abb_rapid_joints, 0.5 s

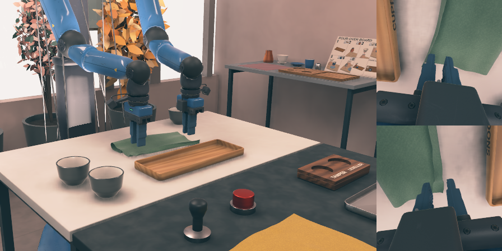R joints -12 23 63 0 -87 -76, 556 -113 890, -2 0 -100, 100 -3 -2, 26. L joints -14 25 60 0 -86 -78, 561 98 890, -2 0 -100, -100 3 2, 16. Torso joints 830. Base. Camera 1643 -837 1316, -73 63 -27, 65 76 2
T_ROB_R: MoveAbsJ [-12.1,22.9,62.8,0.2,-86.6,-76.4], vmax, fine, tool0;
T_ROB_R: g_MoveTo 25.7;
T_ROB_L: MoveAbsJ [-13.6,24.9,59.5,0.4,-85.7,-78.0], vmax, fine, tool0;
T_ROB_L: g_MoveTo 15.7;
Set_torso [830.4];
Set_base [0.0,0.0,0.0];

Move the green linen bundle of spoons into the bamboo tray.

T_ROB_R: MoveAbsJ [-13.3,11.5,82.3,-0.1,-93.7,-75.2], vmax, fine, tool0;
T_ROB_R: g_MoveTo 88.9;
T_ROB_L: MoveAbsJ [-14.7,13.0,80.2,0.0,-93.3,-76.8], vmax, fine, tool0;
T_ROB_L: g_MoveTo 88.8;
Set_base [0.1,0.0,0.0];
